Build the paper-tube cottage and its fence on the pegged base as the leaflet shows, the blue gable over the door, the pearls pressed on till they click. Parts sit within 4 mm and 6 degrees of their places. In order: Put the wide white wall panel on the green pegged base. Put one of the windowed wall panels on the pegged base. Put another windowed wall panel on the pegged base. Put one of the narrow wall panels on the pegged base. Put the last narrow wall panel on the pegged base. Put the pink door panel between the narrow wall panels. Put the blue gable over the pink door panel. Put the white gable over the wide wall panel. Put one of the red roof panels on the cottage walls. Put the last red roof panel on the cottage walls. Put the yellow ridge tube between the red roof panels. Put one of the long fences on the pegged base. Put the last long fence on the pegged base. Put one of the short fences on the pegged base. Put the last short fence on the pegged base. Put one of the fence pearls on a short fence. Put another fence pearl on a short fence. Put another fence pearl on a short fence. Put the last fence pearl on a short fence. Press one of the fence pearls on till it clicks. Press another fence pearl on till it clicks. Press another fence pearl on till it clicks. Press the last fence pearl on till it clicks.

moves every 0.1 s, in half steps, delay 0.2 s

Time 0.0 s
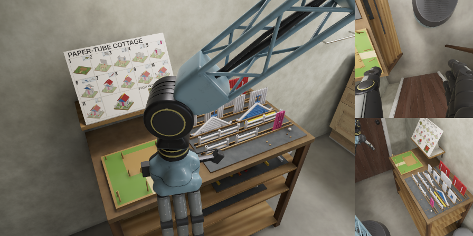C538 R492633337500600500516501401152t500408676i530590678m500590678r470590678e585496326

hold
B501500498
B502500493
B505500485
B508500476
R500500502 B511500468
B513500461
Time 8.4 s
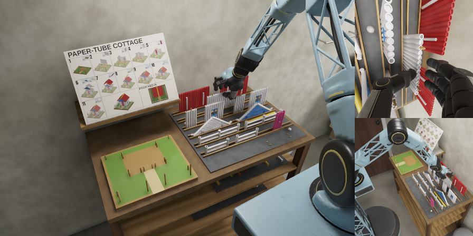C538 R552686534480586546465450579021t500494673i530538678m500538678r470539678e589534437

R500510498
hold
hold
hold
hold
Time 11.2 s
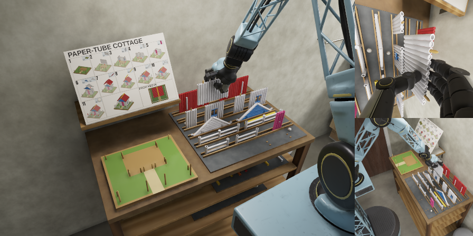C538 R536660510479586547465449578004t500506666i530533679m500533679r470534679e577510414

R426486435
R426496443
R424506447
R420514449
R414524451
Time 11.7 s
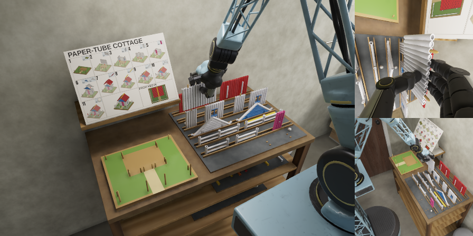C538 R518655493480586546465449579004t500506666i530533679m500533679r470534679e560503399

R410530451
R408532451
R408532453
R406532453
R404532451
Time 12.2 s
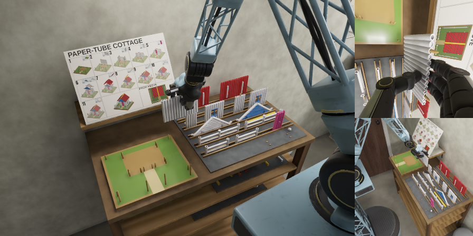C538 R495661481480586546465450579004t500506666i530533679m500533679r470534679e540506391

R402534449
R404532449
R404534451
R406534451
R408532453
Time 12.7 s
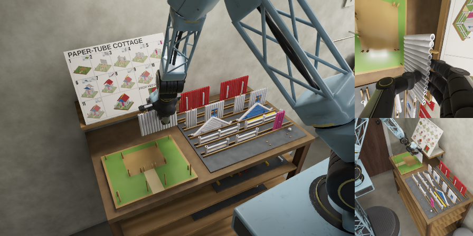C538 R473669469480587546465450579004t500506666i530533679m500533679r470534679e517514380

R418530459
R443534472
R469534485
R492524496
R500508500500500500500
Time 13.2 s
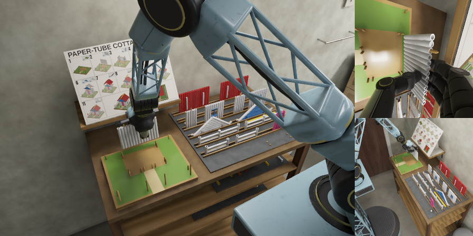C538 R451679458480587546465450579004t500506666i530533679m500533679r470534679e499526366

hold
hold
R500500498
R498504496502500502500
R496506494506500504500
